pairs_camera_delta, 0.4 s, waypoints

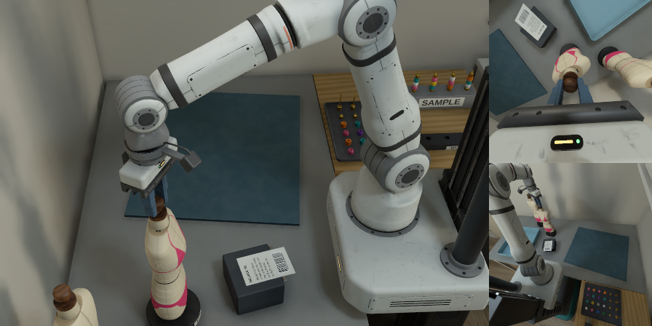R -158 71 1050, 0 72 69, -43 63 -65, 26. Base. Camera 1153, 0 -72 -70

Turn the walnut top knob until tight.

position x=+0 y=+0 z=+1 rotation rx=+0.1 ry=+37.7 rz=+36.5 grip=-11
